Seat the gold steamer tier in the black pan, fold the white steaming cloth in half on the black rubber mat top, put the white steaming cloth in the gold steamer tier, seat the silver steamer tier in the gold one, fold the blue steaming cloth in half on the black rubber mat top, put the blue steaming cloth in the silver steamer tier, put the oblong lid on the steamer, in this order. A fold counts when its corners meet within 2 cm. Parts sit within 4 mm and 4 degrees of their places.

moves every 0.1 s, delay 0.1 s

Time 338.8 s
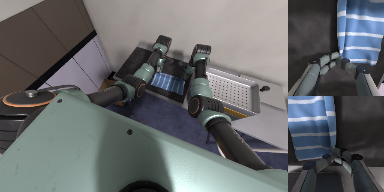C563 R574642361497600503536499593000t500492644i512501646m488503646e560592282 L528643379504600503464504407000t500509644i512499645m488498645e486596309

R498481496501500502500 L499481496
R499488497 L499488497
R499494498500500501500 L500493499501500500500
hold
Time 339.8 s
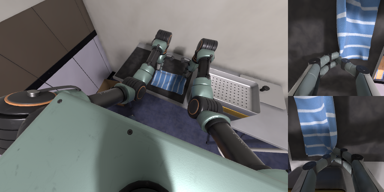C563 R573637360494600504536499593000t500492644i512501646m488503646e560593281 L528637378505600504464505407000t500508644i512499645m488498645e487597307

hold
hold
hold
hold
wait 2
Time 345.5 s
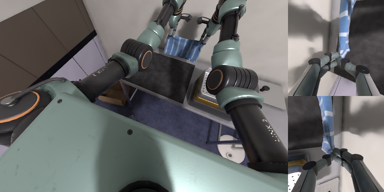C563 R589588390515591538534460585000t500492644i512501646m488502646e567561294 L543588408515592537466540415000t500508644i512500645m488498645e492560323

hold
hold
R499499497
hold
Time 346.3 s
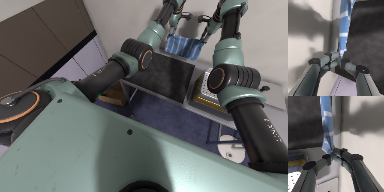C563 R589588390515591538534460585000t500492644i512501646m488502646e567561293 L543589408515591538466541415000t500508644i512500645m488498645e493562323

hold
R500496498 L499496498
R500489498e501487501 L499489498e499486502
R499481498e501479500 L499481498e499478501
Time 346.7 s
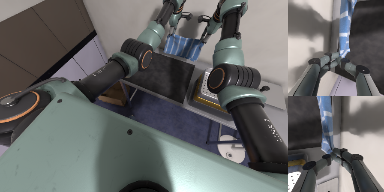C563 R589588390515591538534460585000t500492644i512501646m488502646e567559293 L543588408515591538466541415000t500508644i512500645m488498645e493560323

R499475498e501473501 L499475498e499472502
R499473497e501472501 L499474497e499472502
R500475497e501474501 L499476498e499473502
R500476498e501474501 L499476498e499473502
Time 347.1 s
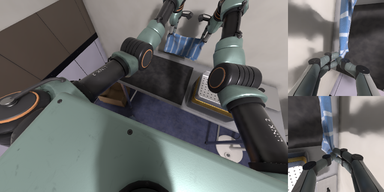C563 R589587390515591538534460585000t500492644i512501646m488502646e567559294 L543587408516591538466541415000t500508644i512500645m488498645e493559323

R500478498e501474501 L499477498e499474501
R499477498e501474501 L499478498e499474501
R499480498e500476500 L499481498e499476501
R499487498e500482500 L499487498e499482501
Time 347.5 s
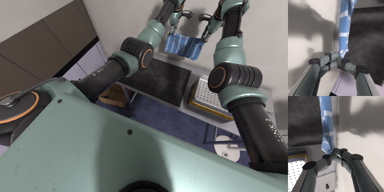C563 R589587390515591538534460585000t500492644i512501646m488502646e567559293 L543587408515591538466541415000t500508644i512500645m488498645e493560323

hold
L499499498
hold
hold
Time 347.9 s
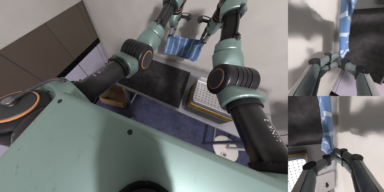C563 R589589390515591538534460585000t500492644i512501646m488502646e567561293 L543589408515591538466541415000t500508644i512500645m488498645e493562323

hold
hold
hold
hold
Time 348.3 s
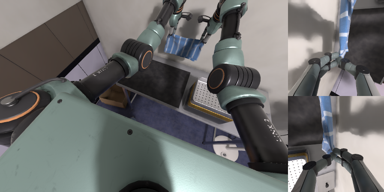C563 R589588390515591538534460585000t500492644i512501646m488502646e567561293 L543588408516591538466541415000t500508644i512500645m488498645e493562323

hold
hold
hold
B499499500
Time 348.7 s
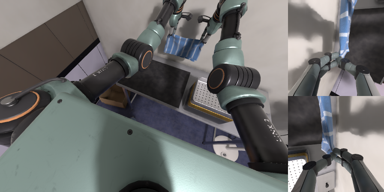C563 R589589390515591538534460585000t500492644i512501646m488502646e567561293 L543589408515591538466541415000t500508644i512500645m488498645e493562323

B496493499
B492483498
B487473496
B481463494
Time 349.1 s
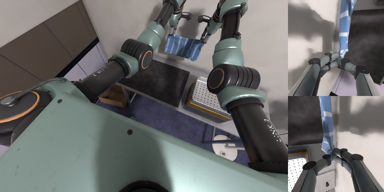C564 R589589390515592537534460585000t500492644i512501646m488502646e570561290 L544589407516591537466541415000t500508644i512500645m488498645e496562319

B477456493
B473449493
B472445493
B471443492
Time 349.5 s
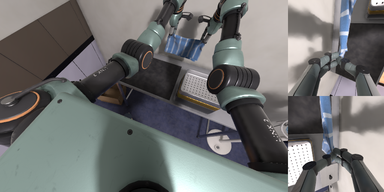C563 R589588390515591538534460585000t500492644i512501646m488502646e569561290 L544588407516591538466541415000t500508644i512500645m488498645e495562320

B471444492
B471446492
B473448492
B476453493
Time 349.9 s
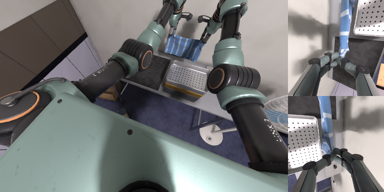C563 R588589390514591538534460585000t500492644i512501646m488502646e569561291 L543589408515591538466541415000t500508644i512500645m488498645e494562321

B480460494
B484469495
R497499500 B489480497
B495490499
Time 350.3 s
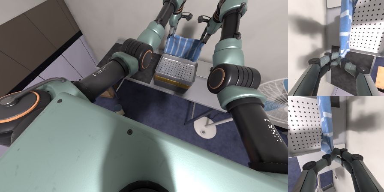C563 R588588391514591538534459585000t500492644i512501646m488502646e566561294 L543588408515591538466541415000t500508644i512500645m488498645e492562324

hold
hold
hold
hold
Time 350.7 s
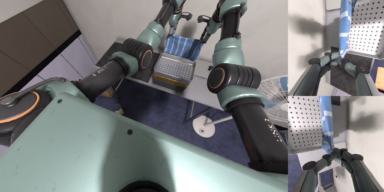C563 R589589390515592538534460585000t500492644i512501646m488502646e567561293 L543589408516591538466541415000t500508644i512500645m488498645e493562322

hold
hold
hold
hold
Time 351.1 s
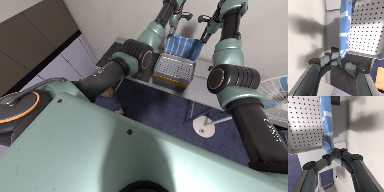C563 R588588390515591538534459585000t500492644i512501646m488502646e567561294 L543588408515591538466541415000t500508644i512500645m488498645e492562323

hold
hold
hold
hold
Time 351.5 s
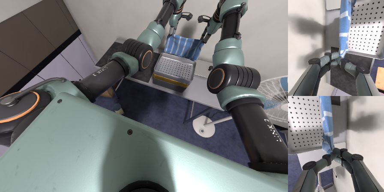C563 R589588390515591538534460585000t500492644i512501646m488502646e567561293 L543589408516591538466541415000t500508644i512500645m488498645e493562323

hold
hold
hold
L499499498
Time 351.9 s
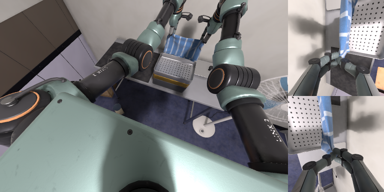C563 R589588390515591538534460585000t500492644i512501646m488502646e567561293 L543589408515591538466541415000t500508644i512500645m488498645e493562323

hold
hold
hold
hold
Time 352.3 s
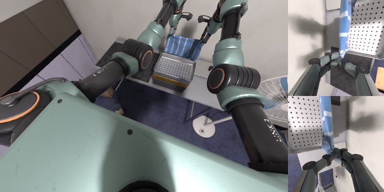C563 R589588390515591538534460585000t500492644i512501646m488502646e567561293 L543589408515591538466541415000t500508644i512500645m488498645e493562323

hold
hold
hold
hold
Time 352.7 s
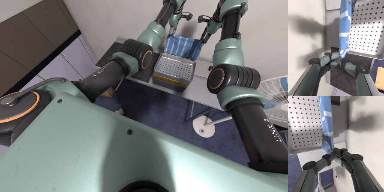C563 R589588390515591538534460585000t500492644i512501646m488502646e567561293 L543589408515591538466541415000t500508644i512500645m488498645e493562323

hold
hold
hold
hold
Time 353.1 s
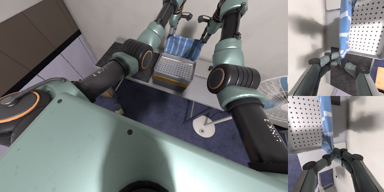C563 R589588390515591538534460585000t500492644i512501646m488502646e567561293 L543589408516591538466541415000t500508644i512500645m488498645e493562323

hold
hold
hold
hold
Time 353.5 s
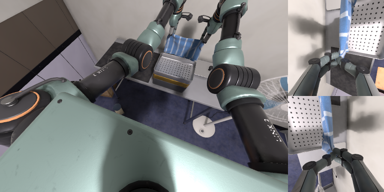C563 R589588390515591538534460585000t500492644i512501646m488502646e567561293 L543589408515591538466541415000t500508644i512500645m488498645e493562323

hold
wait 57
R499505498 L499505499499500500500
R498514499499500500500 L498513499
R497525499498500501500 L497524499497499501500
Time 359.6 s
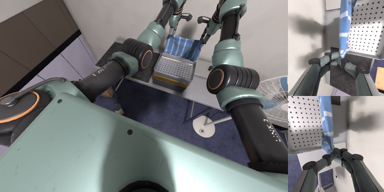C563 R588592390515592537534460585000t500492644i512501646m488502646e567562293 L543591408515592537466540415000t500508644i512500645m488498645e492563323

R496532497497500501500 L496533497496499502500
R495538491496500501500 L494537492495500503500
R492538484495500502500 L491539485493500503500
R490536476493500503500 L489536477492500503500
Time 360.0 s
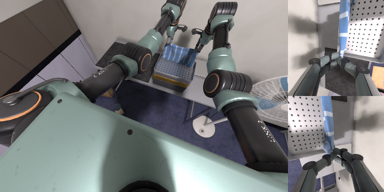C563 R586608387512594531535467588000t500492644i512501646m488502646e565570291 L541608405511595529465531411000t500508644i512500645m488498645e491567322

R488533471491500504500 L487533471491500504500
R487533468489500504500 L487533467490500504500
R487532467488500504500 L487533466490500504500
R489530469489500504500 L488531469490500504500
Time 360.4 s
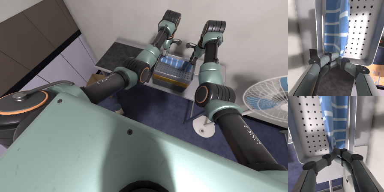C563 R581623374507598516536483592000t500492644i512501646m488502646e563581287 L536623392506599515464516408000t500508644i512500645m488498645e490581317

R489530470490500504500 L488530471490500504500
R491525476491500504500 L490524476492500503500
R493520481493500503500t500523486 L492520481494500503500
R496512487495500502500 L494513488496500502500
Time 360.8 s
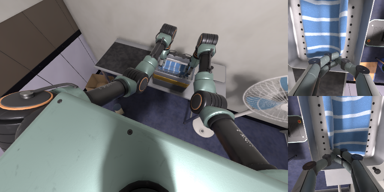C563 R577635364501600503537497593000t500492644i512501646m488502646e561588284 L531635381501600503464503407000t500508644i512500645m488498645e489589312

R497507492497500501500 L496507492497500501500
R499502496
L499500498
hold
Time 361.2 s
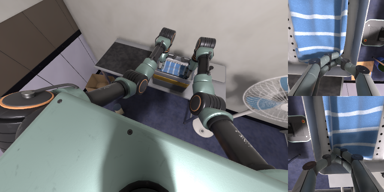C563 R576637362500600500537500593000t500492644i512501646m488502646e561589283 L531637380500600500463500407000t500508644i512500645m488498645e489590312

hold
hold
hold
hold
hold
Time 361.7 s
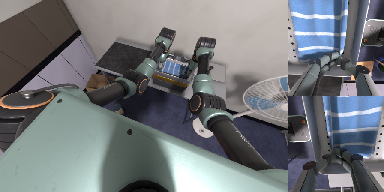C563 R576637362500600500537500593000t500492644i512501646m488502646e561589284 L531637380500600500464500407000t500508644i512500645m488498645e489590312

L500498499
hold
hold
L499499499
R500496499 L499496499
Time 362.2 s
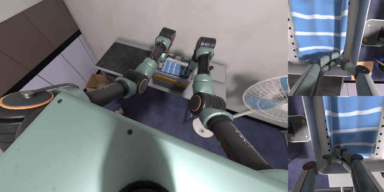C563 R576637362500600500537500593000t500492644i512501646m488502646e561589284 L531637380500600500464500407000t500508644i512500645m488498645e489589312

R500491499 L499491499501500500500
R500482499 L500482500502500500500
R500474500501500500500 L501474500503500499500
R501469502502500499500 L501468501503500499500
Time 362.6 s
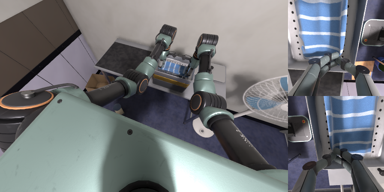C563 R577630362500600501537499593000t500492644i512501646m488502646e561587284 L531630380501600503464503407000t500508644i512500645m488498645e490589312

R501467503502499499500 L501468502503500499500
R501468504503499499500 L502468504504500498500
R503468507505500498500 L503468507505500498500
R504469510506500497500 L504469510505500498500
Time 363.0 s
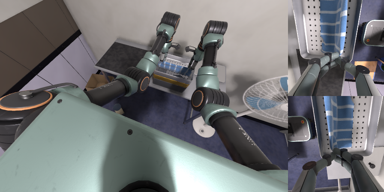C563 R578616365502600506536493593000t500492644i512501646m488502646e561583287 L532616383504600509464510407000t500508644i512500645m488498645e491585313

R504470512507500497500 L505471511506500498500
R505472514508500497500 L505472514506500498500
R507474516508500497500 L506474517507500497500
R508479518508500497500 L507479519507500497500
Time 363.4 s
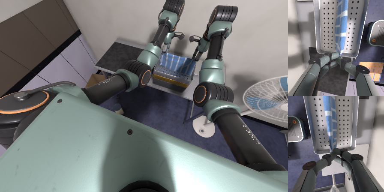C563 R580604372507598517536481592000t500492644i512501646m488502646e562577289 L535604390507598518464519409000t500508644i512500645m488498645e492578317

R509482522508500497500 L509482522507500497500
R510485524508500497500 L510484524507500497500
R510486524508500497500 L509486525508500497500
R508488520506500497500 L507488520507500497500
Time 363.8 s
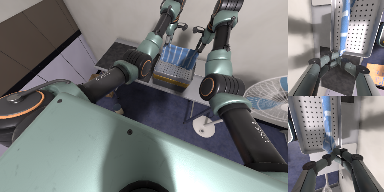C563 R585597383511595528535469589000t500492644i512501646m488502646e565568292 L539597401511595528465530411000t500508644i512500645m488498645e492568321

R506490514505500498500 L506490514505500498500
R503493506 L503493507503500499500
R501496501502500500500
hold
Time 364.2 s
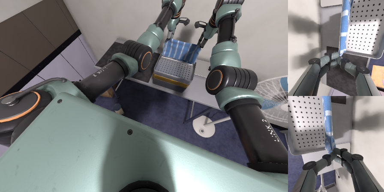C563 R587595388513594533534465587000t500492644i512501646m488502646e566562293 L541595406512594533466535413000t500508644i512500645m488498645e492563323

hold
R499499498
hold
hold
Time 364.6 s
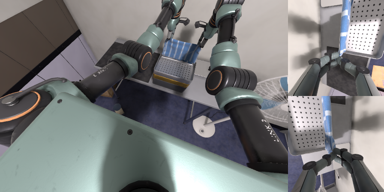C563 R587595388513594533534465587000t500492644i512501646m488502646e566563293 L541595406513594533466535413000t500508644i512500645m488498645e492563323

L499500497
hold
hold
hold
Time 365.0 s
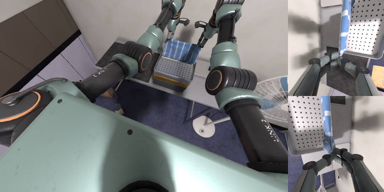C563 R587595388513594533534465587000t500492644i512501646m488502646e566563293 L541595406512594533466535413000t500508644i512500645m488498645e492564323

hold
hold
hold
hold
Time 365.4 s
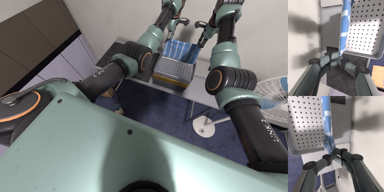C563 R587595388513594533534465587000t500492644i512501646m488502646e566563293 L541595406512594533466535413000t500508644i512500645m488498645e492564323

hold
hold
hold
hold
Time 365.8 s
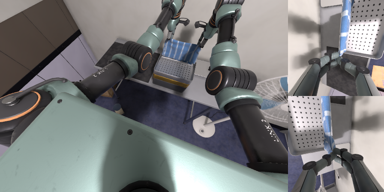C563 R587595388513594533534465587000t500492644i512501646m488502646e566563293 L541595406512594533466535413000t500508644i512500645m488498645e492564323

hold
hold
R499499495 L498499496500500499500
R497499492501500501500 L497499492500500498500
R495500488502500502500 L495498488500500497500
